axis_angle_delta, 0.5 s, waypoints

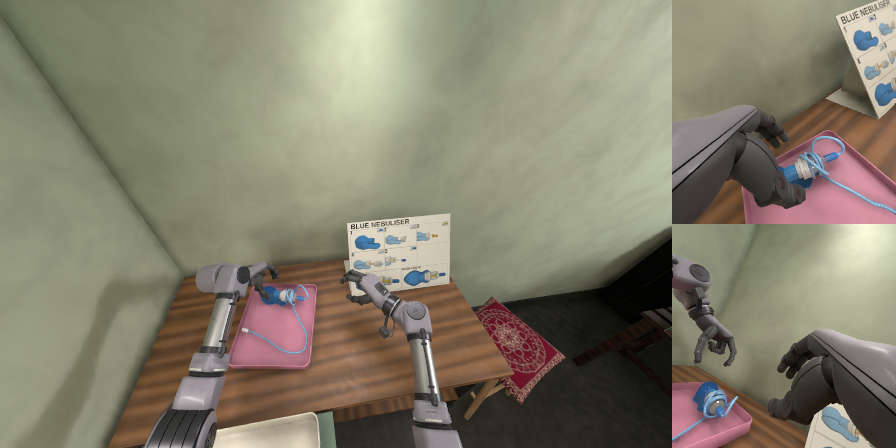R 676 17 172, 31 74 -60, 57 36 74, 38, tips 15 20 125, 23 73 125, 5 73 125, -11 40 66, -27 38 59. L 685 282 138, 2 -34 -94, -100 4 -3, 64, tips 15 -7 124, 24 -86 125, 5 -86 125, -11 -40 66, -27 -37 59. Base. Head 6 40. Camera 245 9 806, 76 8 -64, 10 -99 0

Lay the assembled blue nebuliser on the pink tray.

right position: 0.0 0.0 0.0; rotation: -0.17 -0.39 -0.91 0.1; gripper: 3.8; thumb: 0.0 0.0 0.0; index: 0.0 0.0 0.0; middle: 0.0 0.0 0.0; ring: 0.0 0.0 -0.1; little: 0.0 0.0 0.0
left position: -3.9 0.9 5.0; rotation: -0.64 0.56 -0.53 0.5; gripper: 6.4; thumb: 0.0 0.0 0.0; index: 0.0 0.0 0.0; middle: 0.0 0.0 0.0; ring: 0.0 0.0 0.0; little: 0.0 0.0 0.0
base: 0.0 0.0 0.0
head: -0.1 0.0
